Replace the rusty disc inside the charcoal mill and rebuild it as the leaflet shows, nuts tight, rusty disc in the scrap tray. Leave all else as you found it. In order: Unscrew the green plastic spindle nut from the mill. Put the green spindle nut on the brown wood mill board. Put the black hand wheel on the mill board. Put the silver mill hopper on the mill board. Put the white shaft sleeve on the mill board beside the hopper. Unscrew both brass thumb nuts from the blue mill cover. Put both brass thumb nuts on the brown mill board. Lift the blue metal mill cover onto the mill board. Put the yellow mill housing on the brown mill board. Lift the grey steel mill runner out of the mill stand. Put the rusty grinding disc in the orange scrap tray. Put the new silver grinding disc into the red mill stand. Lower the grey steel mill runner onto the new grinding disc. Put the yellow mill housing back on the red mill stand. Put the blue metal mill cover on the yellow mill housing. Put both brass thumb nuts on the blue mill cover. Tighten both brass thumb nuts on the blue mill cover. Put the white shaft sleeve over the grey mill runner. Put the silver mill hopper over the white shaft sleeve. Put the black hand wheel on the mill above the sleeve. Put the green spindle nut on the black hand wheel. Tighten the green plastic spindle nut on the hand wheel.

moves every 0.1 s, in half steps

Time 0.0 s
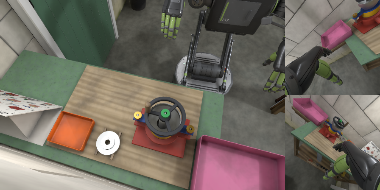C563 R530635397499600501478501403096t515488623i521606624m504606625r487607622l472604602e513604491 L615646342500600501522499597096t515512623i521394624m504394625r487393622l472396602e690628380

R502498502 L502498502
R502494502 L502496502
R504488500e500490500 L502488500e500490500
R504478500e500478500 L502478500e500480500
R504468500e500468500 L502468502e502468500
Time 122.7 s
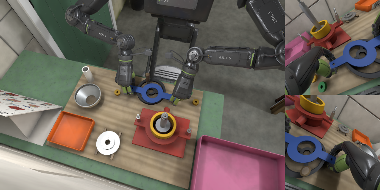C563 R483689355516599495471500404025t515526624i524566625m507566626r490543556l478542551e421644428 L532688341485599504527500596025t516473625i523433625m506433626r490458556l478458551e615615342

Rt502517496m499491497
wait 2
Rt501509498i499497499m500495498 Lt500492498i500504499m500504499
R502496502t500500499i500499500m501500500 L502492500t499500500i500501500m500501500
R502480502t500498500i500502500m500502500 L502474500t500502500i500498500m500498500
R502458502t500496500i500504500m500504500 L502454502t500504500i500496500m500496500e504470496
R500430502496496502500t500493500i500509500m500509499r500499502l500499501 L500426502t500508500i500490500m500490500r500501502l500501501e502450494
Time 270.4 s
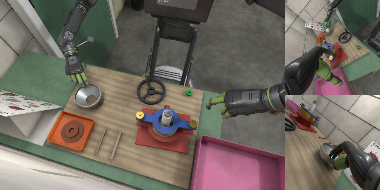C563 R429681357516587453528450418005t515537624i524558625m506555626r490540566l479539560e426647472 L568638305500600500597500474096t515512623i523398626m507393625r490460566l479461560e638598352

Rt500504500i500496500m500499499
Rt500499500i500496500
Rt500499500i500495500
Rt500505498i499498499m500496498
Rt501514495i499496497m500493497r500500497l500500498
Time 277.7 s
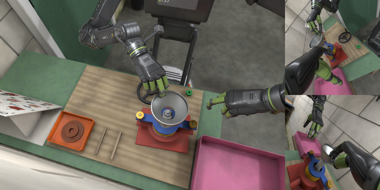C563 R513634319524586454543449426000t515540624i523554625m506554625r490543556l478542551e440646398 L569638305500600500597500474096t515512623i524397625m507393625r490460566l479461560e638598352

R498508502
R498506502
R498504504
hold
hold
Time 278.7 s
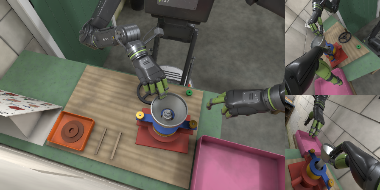C563 R513637318523587456544451425000t515540624i523554625m506554625r490543556l478542551e440647399 L569638305500600500597500474096t515512623i524396625m507393625r490460566l479461560e638598352

R504530494516500509500
R504536492518500511500
R504532494516500509500
R502524498512500507500
R500514502506500504500
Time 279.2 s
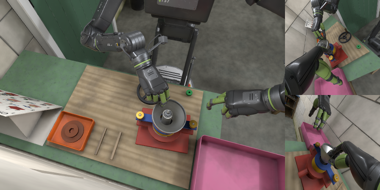C563 R514646317516594469547465419000t515540624i523554625m506554625r490543556l478542551e443645395 L569638305500600500597500474096t515512623i524396625m507393625r490460566l479461560e638598352

R500510504
R500508504
R500504502
R500502498
R502500496
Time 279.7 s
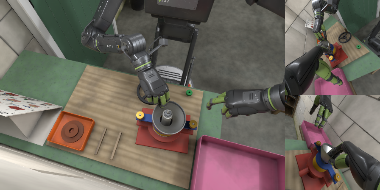C563 R514649316515594470547466419000t515540624i523554625m506554625r490543556l478542551e443646395 L569638305500600500597500474096t515512623i524396625m507393625r490460566l479461560e638598352

R502500498498500498500
R500500500494500496500
R496506506490500494500
R491512512486500491500
R491514514482500491500
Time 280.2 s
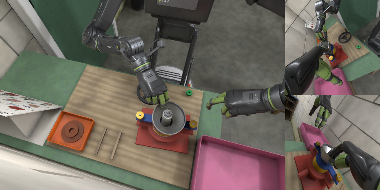C563 R514651317520591463546458422000t515540624i523554625m506554625r490543556l478542551e442649399 L569638305500600500597500474096t515512623i524396625m507393625r490460566l479461560e638598352

R491516514480500491500
R493512514484500491500
R494508510490500494500
R498502506
hold
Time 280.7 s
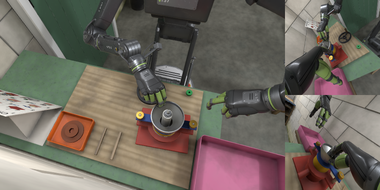C563 R513653319524586454543448426000t515540624i523554625m506554625r490543556l478542551e441654407 L569638305500600500597500474096t515512623i524396625m507393625r490460566l479461560e638598352

hold
hold
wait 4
Rt500515494m500488493
hold
hold
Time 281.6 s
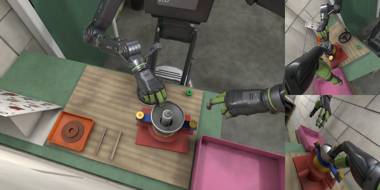C563 R513653319524586455543449426000t515539624i523554625m508553625r490543556l478542551e441654407 L569638305500600500597500474096t515512623i524396625m507393625r490460566l479461560e638598352

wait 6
Rt501516494i499492496
hold
hold
hold
hold
hold
Rt502516494i498493497m496488493
hold
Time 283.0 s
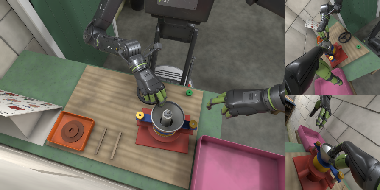C563 R513653319524586455543449426000t515539624i524554625m509553625r490543556l478542551e441654407 L569638305500600500597500474096t515512623i524396625m507393625r490460566l479461560e638598352

hold
hold
hold
hold
hold
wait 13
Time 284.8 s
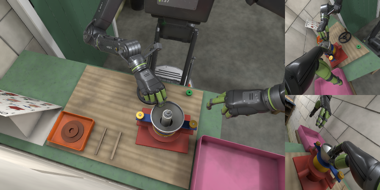C563 R513653319524586455543449426000t515539624i524554625m506553625r490543556l478542551e441654407 L569638305500600500597500474096t515512623i524396625m507393625r490460566l479461560e638598352

hold
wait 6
Rt502511496i499495498m499492495
R498494502t500503499i500499500m500498499
R498478504t500498500i500502500m500501500
R498458504t500496500i500503500m500503500
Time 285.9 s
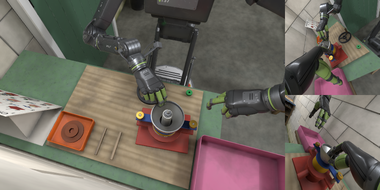C563 R513651319524586454543449426003t515537624i524556625m506555625r490543556l478542551e441654407 L569638305500600500597500474096t515512623i524396625m507393625r490460566l479461560e638598352

R500436504t500494500i500506500m500507500r500499501l500500501
R496426506502500500500t500487500i500512500m500515500r500498504l500498504
R482434507504500502500t500489500m500512500r500499503l501497504
R466452510506500504500t500493500r500498506l500499504 L496498504
R441472515514500507500i500503500r500499504l500500502 L481498515
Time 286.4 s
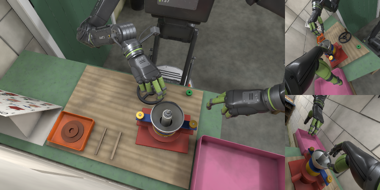C563 R508636320522588457544452424028t515525624i524568625m506569625r490541561l478540555e437646400 L568638305500600500597500474096t515512623i524396625m507393625r490460566l479461560e638598352

R419486520522500511500r500500504l500500502 L465496530
R405492522523500513500r500500503 L444496548
R401494524524500511500l501500502 L427498561
R401496524524500511500r500500502 L419498568e481492487
R403498524523500513500r500500502l500500502 L417498568
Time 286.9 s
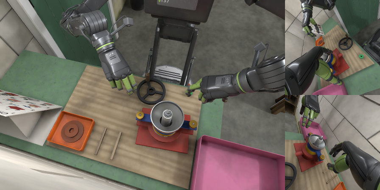C563 R482635326512597478548475416029t515525624i524569625m506569625r490541565l479540558e424634406 L551638319500600500597500474096t515512623i524396625m507393625r490460566l479461560e636597351

R403496524523502513500l500500502 L417498570
R405496522523502513500 L417500570
R415496518522500511500 L417508568
R427496517518500509500 L419518568e447496472
R447498514514500507500 L423532565e447498474
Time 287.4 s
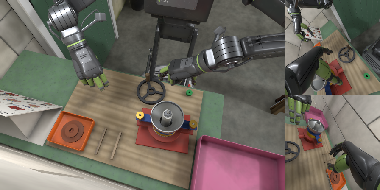C563 R459634332502600496549496413029t515525624i524569625m506569625r490541567l479539559e416625412 L528641337501600500597499474096t515512623i524396625m507393625r490460566l479461560e625596344

R466498508510500506500 L429546559
R484500505 L440566553500502502500
L450576544
R502498502 L465590532
L477598523e470542493
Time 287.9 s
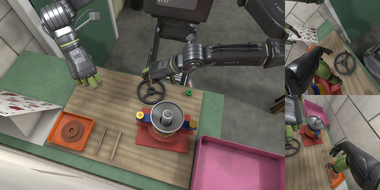C563 R455635333500600500549500413029t515525624i524569625m506569625r490541567l479540559e415623412 L513662348500600500596500473096t515512623i524396625m507393625r490460566l479461560e611603339

L489592514
L496580506
L500560502
L502540502
L502518502
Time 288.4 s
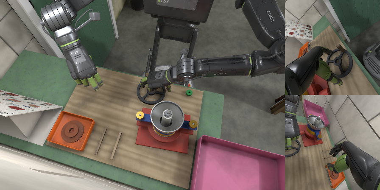C563 R455635332500600500549500413029t515525624i524569625m506569625r490541567l479539559e415624412 L512679349500600500596500473096t515512623i524396625m507393625r490460566l479461560e607612339

hold
hold
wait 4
R506498500 L504498500
hold
hold
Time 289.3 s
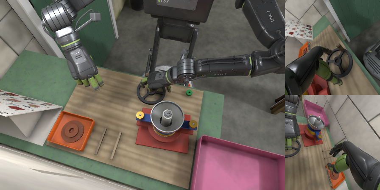C563 R456635332500600500549500413029t515525624i524569625m506569625r490541567l479540559e416624412 L512679349500600500596500473096t515512623i524396625m507393625r490460566l479461560e608613339

hold
hold
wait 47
Rt500492500i500508500m500508500 L502512504500498502500
Rt500480500i500520500m500520500 L500528504500496502500
Rt500470500i499530500m500530500 L502540504500496500500
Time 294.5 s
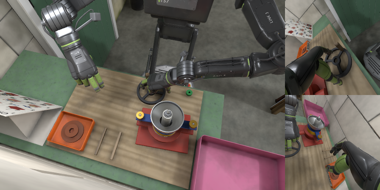C563 R456635332500600500549500413055t515512625i524582625m506582625r490541567l479539559e416624412 L512684349500600500597500475096t515512623i524396625m507393625r490460566l479461560e608615339

Rt500470498i499529499m500529500 L500542502
Rt500481498 L502534502
Ri500507499 L502522502
L502510502
Rm500501500
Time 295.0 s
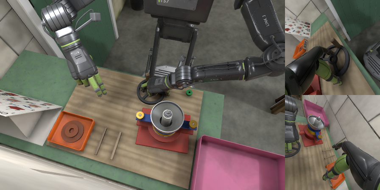C563 R456635332500600500549500413096t515488623i524606624m506606625r490541567l479540559e416624412 L512691350500600500597500476096t515512623i524396625m507393625r490460566l479461560e606619340

hold
hold
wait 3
Lt500489502i500505501m499505500
Li500505501
Li500503500
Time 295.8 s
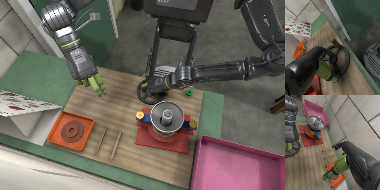C563 R456635332500600500549500413096t515488623i524606624m506606625r490541567l479540559e416624412 L512691350500600500597500476091t515505624i523402627m506397625r490460566l479461560e606619340

Lt500499500i500495498m500505500
Lm500505500
Lm500505500
Lm500506500
hold
Lm500506501
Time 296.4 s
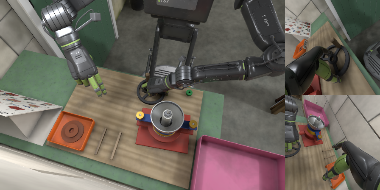C563 R456635332500600500549500413096t515488623i524606624m506606625r490541567l479540559e416624412 L512691350500600500597500476088t515505624i523400626m506404625r490460566l479461560e606619340

Lm500506501
hold
Lt500497501m501500500
Lt500486502i500501501m500505500r500500499l500500499
Lt500474502i500507502m500510500r500500497l500500497
Lt501467500i500512502m500516499l501500497
Lm500517498r500500497l501499497
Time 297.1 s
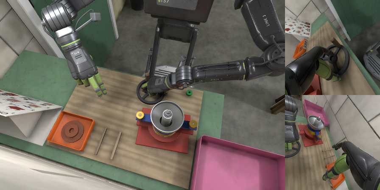C563 R456635332500600500549500413096t515488623i524606624m506606625r490541567l479540559e416624412 L512690349500600500597500476083t515501625i524402627m506404625r490460563l479461557e607619340

Lt501471499i499511502m500518498r500500497l501499497
hold
Lr500500497l500500498
Lr500500497l500500498
hold
L502488502500498500500m500517499r499499498l500499498
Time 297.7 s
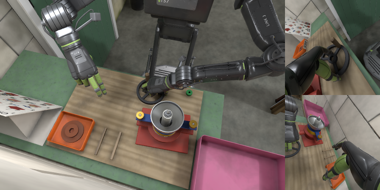C563 R456635332500600500549500413096t515488623i524606624m506606625r490541567l479539559e416624412 L512691349500600500597500476083t516501625i524402627m506405625r491460558l479460553e607619340

L502472502e502480496
L500442502500494500500e506464494
L500418502500488500500r500499499l500499499e510458494
L502400500500486500500e514450495
L504392502500484500500e514446497
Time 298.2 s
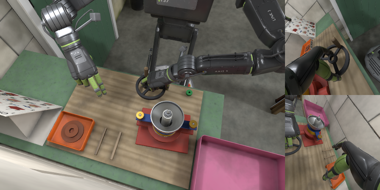C563 R456635332500600500549500413096t515488623i524606624m506606625r490541567l479540559e416623412 L512675349500600500599500483083t516500625i524402627m506404625r490458557l478459551e609610339

L502388502500484502500m500518499r500499499e512442499
L500388502500484502500e506440498
L502390500500484500500e508440500
L504390500502482500500e504438504
L505396488500480500500
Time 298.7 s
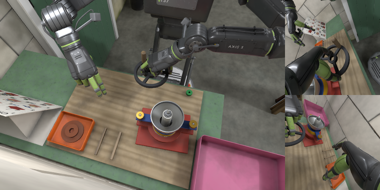C563 R456635332500600500549500413096t515488623i524606624m506606625r490541567l479540559e416623412 L512645349500600500600500499082t516500625i524402627m506404625r490458556l478459551e612594339

L509410476500476500500
L511434466500470500500
L512460460500466500500
L512478456500464500500
L514484453500462500500
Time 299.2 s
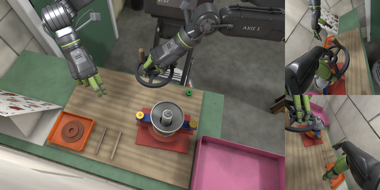C563 R456635332500600500549500413096t515488623i524606624m506606625r490541567l479540559e416624412 L515630340500600500596500527082t516500625i524402627m506404625r490458556l478459551e614585341

L516490447500462502500
L516494445500462502500
L516496445500462500500e502490502
L516496445498462500500e502488502
L516496445498464500500
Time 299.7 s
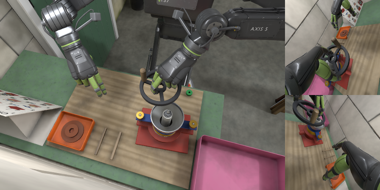C563 R456635332500600500549500413096t515488623i524606624m506606625r490541567l479540559e416623412 L519629325500600501581500559082t516500625i524402627m506404625r490458556l478459551e615583342

L516498447500464500500
L514496447500464502500
L514496451498466502500
L512496464498472500500
L509498478498478500500t500472500m501518499r500499500
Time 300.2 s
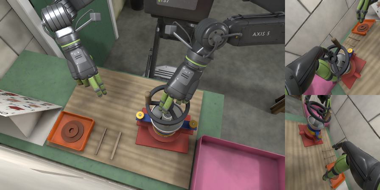C563 R456635332500600500549500413096t515488623i524606624m506606625r490541567l479540559e416623412 L522630311500600501558499581082t516500625i524402627m505404625r490458556l478459551e614582341

L507504486498486500500
L504512490
L502518494
L502520500
L502512502
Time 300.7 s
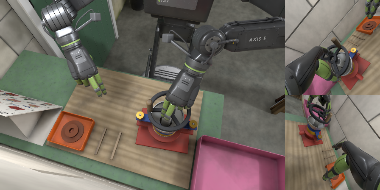C563 R456635332500600500549500413096t515488623i524606624m506606625r490541567l479540559e416623412 L523634308500600501553500585083t515501625i524402627m506405626r490457556l478459551e613584341

hold
hold
hold
hold
L504496502510502504500e500500500
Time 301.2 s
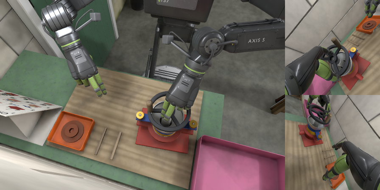C563 R456635332500600500549500413096t515488623i524606624m506606625r490541567l479540559e416623412 L523635309500600501554499584083t515501625i524402627m506405626r490457556l478459551e613585341

L504496500520502505500
L502502496522500499500
L498512496520500493500
L498512498512500495500
L500508500
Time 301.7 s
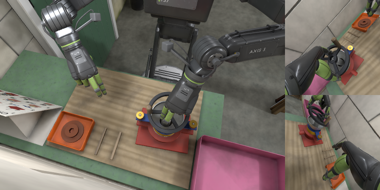C563 R456635332500600500549500413096t515488623i524606624m506606625r490541567l479540559e416623412 L523637308502598518554484583083t515501625i524402627m506405626r490457556l478459551e610586340

L502506502498500500500
L502504504
L504500506
L506498506500500500500
L508498506
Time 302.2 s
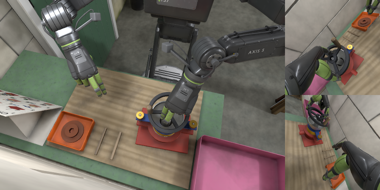C563 R456635332500600500549500413096t515488623i524606624m506606625r490541567l479540559e416623412 L523639309502598517554484583083t515501625i524402627m506405626r490457556l478459551e610587339

L508498508498500502500
L508500510492500506500i498511502
L508502510486500509500
R504496504 L508502510481500513500
L508502510481500513500e528504509
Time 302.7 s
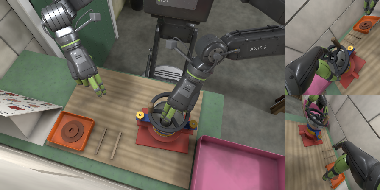C563 R456635332500600500549500413096t515488623i524606624m506606625r490541567l479540559e415623412 L524640310495600506554498584083t515500625i524401626m506404626r490457556l478459551e615588341

L506500508488500509500e512504505
Le506502502
hold
hold
hold
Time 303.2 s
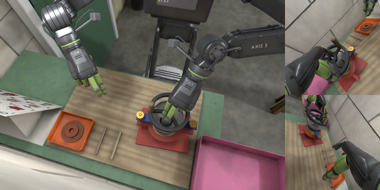C563 R456635332500600500549500413096t515488623i524606624m506606625r490541567l479540559e415623412 L524640310492600503554502584083t515500625i523401626m506404626r490457556l478459551e618588342

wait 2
L502500502498500502500
L502504502t501474499i498513502m501519498
L500508500500500500500
L500508500
hold
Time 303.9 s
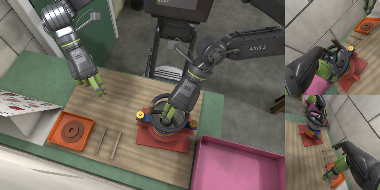C563 R456635332500600500549500413096t515488623i524606624m506606625r490541567l479540559e416623412 L524642310493600502554502584082t516501625i523403627m506405625r490457556l478459551e617589341

L502498500500500500500
hold
L502496502
L502498502500500500500t500479501i498507502m500513500
L502496502t500493501i499502501m500504500
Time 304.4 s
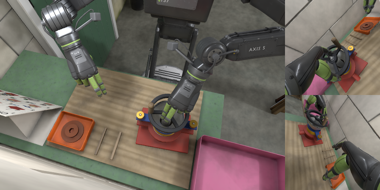C563 R456635332500600500549500413096t515488623i524606624m506606625r490541567l479540559e416623412 L524643310493600503554502584083t516501625i523402627m506405625r490457556l478459551e617589341

L502492502t500501500i500499500m500499500
L502478502t500503500i500498500m500497500
L502460502t500505500i500498499m500495500
L504450502t500510498i500495499m500489500r500502503l500500503
L504454502t500507498i501494498m500492499r500501503l500501503
